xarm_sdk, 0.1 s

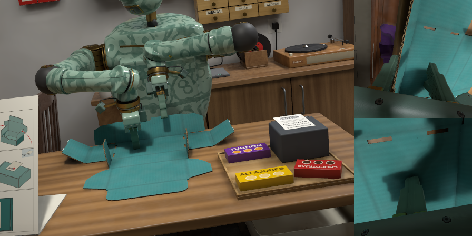R 529 -85 855, -17 0 -99, -98 -11 17, 0. L 431 7 906, 42 2 -91, 91 2 42, 47. Base. Camera 1850 63 1300, -96 -1 -28, 3 99 -13
right.set_servo_cartesian([529.5, -85.0, 855.0, 170.4, 1.2, -83.7])
right.set_gripper_position(0)
left.set_servo_cartesian([430.5, 7.3, 905.9, 155.4, -0.4, 91.6])
left.set_gripper_position(363)
base.move(0.0, 0.0, 0.0)

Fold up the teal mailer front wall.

right.set_servo_cartesian([527.0, -85.0, 844.0, 169.6, 1.4, -83.6])
right.set_gripper_position(2)
left.set_servo_cartesian([462.9, 7.5, 916.9, 157.5, -0.6, 91.7])
left.set_gripper_position(309)
base.move(-0.1, 0.1, 0.0)
